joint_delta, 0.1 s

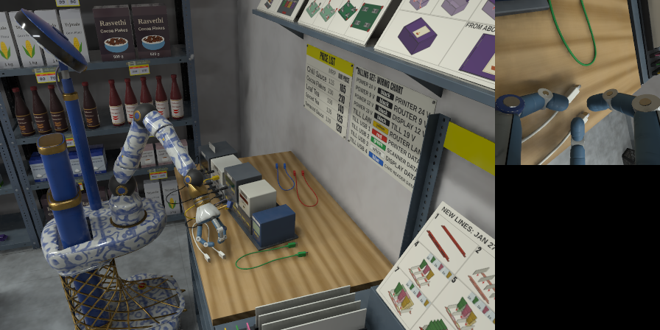R joints 14 20 -49 117 -9 12 94, 304 -479 897, 10 -65 -76, -80 -50 33, 26, tips 0 -21 133, 18 11 132, -18 11 133. Torso joints 396. Base. Camera -64 -1529 1790, 37 80 -46, 90 -43 -2

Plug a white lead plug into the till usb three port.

R532494529490516517490500t500499500i500500500m499500500 B500500500
